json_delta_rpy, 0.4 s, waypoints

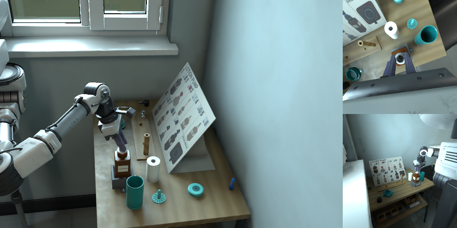R 626 -90 183, 37 -3 -93, -9 -100 0, 22. Base. Camera 630 -1057 1034, 13 80 -59, 99 -10 8

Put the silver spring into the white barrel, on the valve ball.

{"arm": {"position": {"x": 2.1, "y": 6.3, "z": 8.1}, "rotation": {"roll": 0.0, "pitch": 0.0, "yaw": 0.5}}}
